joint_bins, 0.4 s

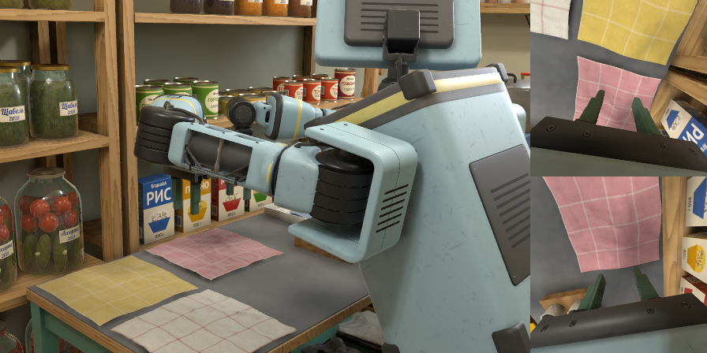R joints 115 16 -80 71 84 -97 -36, 595 -83 140, 0 0 -100, 100 2 0, 49. L joints 126 18 -100 74 -80 85 -35, 593 98 143, 1 0 -100, 100 1 1, 49. Torso joints 395. Base. Camera -450 1021 575, 63 -73 -25, -75 -66 3

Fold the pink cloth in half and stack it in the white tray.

113 131 124 132 118 140 128 113 114 125 123 125 119 115 128 113 128 128 128 128
